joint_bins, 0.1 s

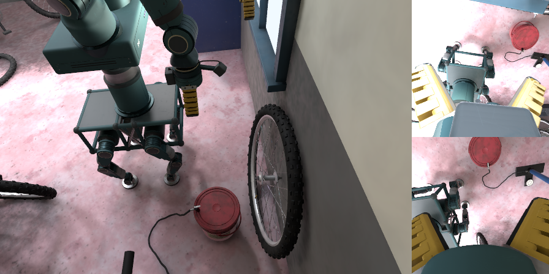R joints 26 24 -12 126 -31 22 -9, 368 -414 878, 0 0 -100, 0 -100 0, 87. L joints -29 55 -8 88 -16 47 36, 566 -48 926, 0 0 -100, 0 -100 0, 87. Torso joints 110. Camera 432 -958 1388, -5 62 -78, 99 -4 -9

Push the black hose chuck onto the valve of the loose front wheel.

128 128 128 128 128 128 128 254 128 128 128 128 128 128 128 254 128
